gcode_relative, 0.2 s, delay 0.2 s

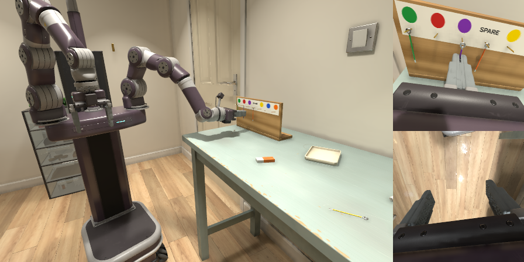R 343 -67 157, 0 0 -100, 0 100 0, 94. L 440 597 99, 21 97 -12, 98 -21 -1, 1. Base. Camera 1109 -177 322, -78 56 -29, 59 80 -6

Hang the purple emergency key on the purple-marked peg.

T2 G91 G1 X0.8 Y3.6 Z-1.1 A0.0 B0.0 C0.0 S0.0
